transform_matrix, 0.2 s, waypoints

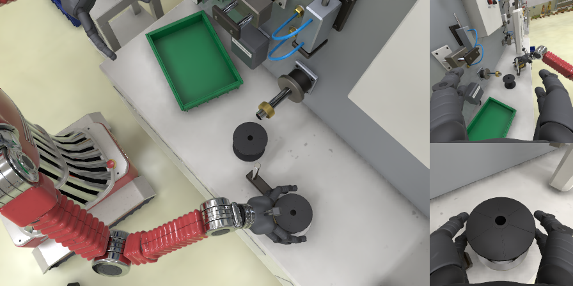R 579 -645 86, 72 -41 -56, -50 -87 0, 114, tips 18 -65 146, 18 65 147, -18 65 147, -18 -65 147. L 489 -111 390, 41 -87 -27, -90 -34 -26, 126, tips 18 74 147, 18 -74 147, -18 -74 147, -18 74 147. Camera 381 -632 1057, 15 26 -95, 81 -59 -4
right matrix: 0.487 -0.501 0.715 0.579 -0.282 -0.865 -0.415 -0.645 0.827 0.000 -0.562 0.086; gripper: 0.114; thumb: 0.018 -0.065 0.146; index: 0.018 0.065 0.147; middle: -0.018 0.065 0.147; ring: -0.018 -0.065 0.147
left matrix: -0.131 -0.904 0.407 0.489 -0.351 -0.342 -0.872 -0.111 0.927 -0.257 -0.272 0.390; gripper: 0.126; thumb: 0.018 0.074 0.147; index: 0.018 -0.074 0.147; middle: -0.018 -0.074 0.147; ring: -0.018 0.074 0.147

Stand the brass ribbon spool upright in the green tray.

right matrix: 0.487 -0.502 0.715 0.578 -0.282 -0.865 -0.415 -0.645 0.827 0.000 -0.562 0.086; gripper: 0.104; thumb: 0.018 -0.057 0.146; index: 0.018 0.062 0.147; middle: -0.018 0.062 0.147; ring: -0.018 -0.062 0.147
left matrix: -0.132 -0.904 0.408 0.489 -0.351 -0.342 -0.872 -0.111 0.927 -0.258 -0.272 0.390
